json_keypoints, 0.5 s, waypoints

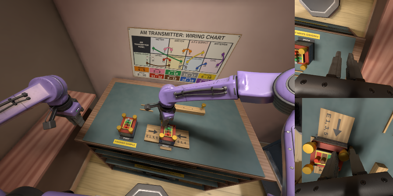R 466 -50 110, 0 0 -100, 94 34 0, 30. L 370 340 201, 0 0 -100, 10 100 0, 17. Base. Head 5 48. Camera 129 7 663, 67 6 -74, 9 -100 0
{"right": {"points": [465.7, -50.2, 229.8, 442.1, -58.7, 109.8, 489.4, -41.7, 109.8]}, "left": {"points": [369.9, 339.7, 321.5, 371.9, 357.8, 201.5, 368.3, 321.2, 201.5]}, "base": [0.0, 0.0, 0.000], "head": [0.090, 0.836]}

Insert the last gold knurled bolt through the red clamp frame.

{"right": {"points": [501.2, -111.3, 249.6, 488.5, -132.8, 129.6, 514.4, -89.7, 129.7]}, "left": {"points": [369.6, 339.8, 321.7, 371.5, 357.7, 201.6, 367.9, 321.1, 201.8]}}
